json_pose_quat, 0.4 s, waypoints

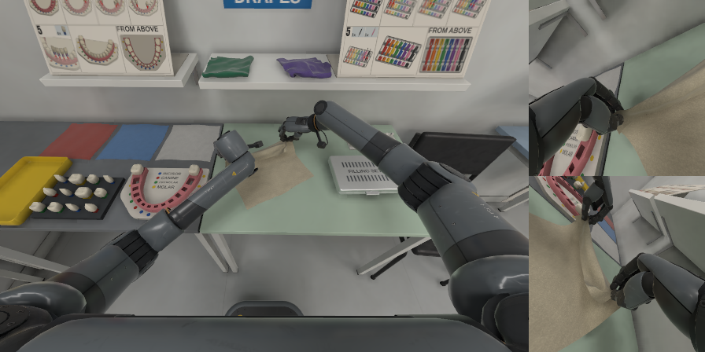R 738 -91 883, 31 20 -93, 27 92 29, 0, tips 17 43 121, 24 56 124, 6 55 123, -14 43 57. L 637 134 870, 10 4 -99, -88 -47 -10, 0, tips 17 -42 121, 24 -58 124, 6 -57 123, -14 -43 57. Base. Head 0 52. Camera 125 0 1420, 61 0 -79, 0 -100 0
{"right": {"position": [0.738, -0.091, 0.883], "rotation": [0.141, 0.159, 0.969, 0.124], "gripper": 0.000, "thumb": [0.017, 0.043, 0.121], "index": [0.024, 0.056, 0.124], "middle": [0.006, 0.055, 0.123], "ring": [-0.014, 0.043, 0.057]}, "left": {"position": [0.637, 0.134, 0.870], "rotation": [0.043, -0.855, 0.515, -0.030], "gripper": 0.000, "thumb": [0.017, -0.042, 0.121], "index": [0.024, -0.058, 0.124], "middle": [0.006, -0.057, 0.123], "ring": [-0.014, -0.043, 0.057]}, "base": [0.000, 0.000, 0.000], "head": [0.001, 0.909]}

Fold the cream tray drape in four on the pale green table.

{"right": {"position": [0.709, -0.110, 0.875], "rotation": [0.105, 0.146, 0.981, 0.071], "thumb": [0.018, 0.053, 0.117], "index": [0.023, 0.050, 0.122], "middle": [0.006, 0.050, 0.121], "ring": [-0.013, 0.043, 0.057]}, "left": {"position": [0.602, 0.116, 0.871], "rotation": [0.013, -0.858, 0.513, -0.011], "thumb": [0.019, -0.052, 0.117], "index": [0.024, -0.050, 0.122], "middle": [0.006, -0.052, 0.121], "ring": [-0.013, -0.042, 0.057]}}
